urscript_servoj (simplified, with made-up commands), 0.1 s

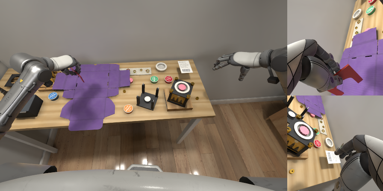R joints 14 48 3 120 67 -80 -29, 584 -374 1046, 25 -7 -97, 56 82 9, 104, tips 9 -10 133, 25 112 135, 7 113 135, -11 113 131. L joints 8 51 -7 116 52 -58 -20, 611 396 984, 33 10 -94, -71 68 -18, 0, tips 17 -44 134, 25 -59 135, 7 -58 135, -11 -47 60. Torso joints 825. Base. Head 3 56. Camera 125 4 1512, 56 3 -83, 5 -100 0
right: servoj([0.2473, 0.8339, 0.0491, 2.0979, 1.1637, -1.4019, -0.5104])
right: rq_move(0)
right: set_thumb([0.009, -0.010, 0.133])
right: set_index([0.025, 0.112, 0.135])
right: set_middle([0.007, 0.113, 0.135])
right: set_ring([-0.011, 0.113, 0.131])
left: servoj([0.1416, 0.8821, -0.1253, 2.0269, 0.9147, -1.0107, -0.3536])
left: rq_move(255)
left: set_thumb([0.017, -0.044, 0.134])
left: set_index([0.025, -0.059, 0.135])
left: set_middle([0.007, -0.058, 0.135])
left: set_ring([-0.011, -0.047, 0.060])
set_torso([0.825])
set_base([0.000, 0.000, 0.0000])
set_head([0.0496, 0.9774])

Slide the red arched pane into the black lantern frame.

right: servoj([0.2473, 0.8341, 0.0498, 2.0981, 1.1645, -1.4020, -0.5102])
left: servoj([0.2086, 0.8882, -0.2050, 2.0534, 0.9904, -1.0338, -0.4358])
left: set_thumb([0.017, -0.061, 0.128])
left: set_index([0.024, -0.052, 0.132])
left: set_middle([0.006, -0.050, 0.131])
left: set_ring([-0.011, -0.046, 0.060])
set_head([0.0511, 0.9755])
